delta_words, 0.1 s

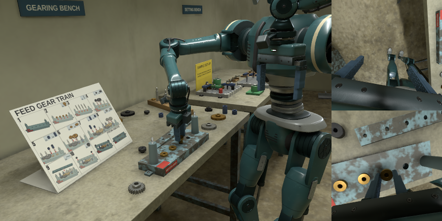R 31 428 1003, 1 97 23, 56 -20 81, 29. L 288 185 703, 0 100 0, -44 0 90, 110. Base. Camera 492, -2 30 95, 100 6 0

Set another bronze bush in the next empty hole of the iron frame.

R left 1 down 2 near 1 close 28 L right 0 B500500500
